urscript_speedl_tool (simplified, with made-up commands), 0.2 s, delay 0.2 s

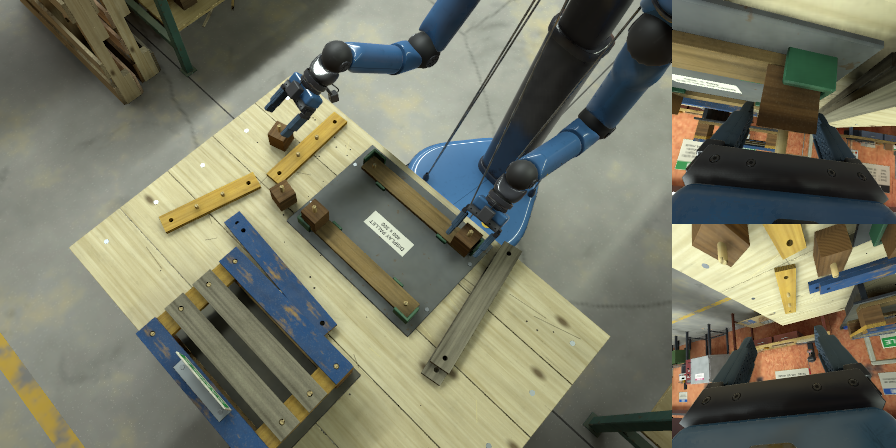R -150 1121 769, -68 61 -40, 50 -1 -87, 81. L 338 1259 483, -56 61 -56, 71 0 -70, 81. Base. Camera 1328, 0 92 39, 100 0 0

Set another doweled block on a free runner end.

right: speedl(in_tool([0.057, -0.037, 0.026, 0.55, 0.00, 0.43]), a=5)
right: rq_move(34)
left: speedl(in_tool([-0.110, 0.001, -0.087, 0.00, 0.00, 0.00]), a=5)
left: rq_move(34)
set_base([0.000, 0.000, 0.00])
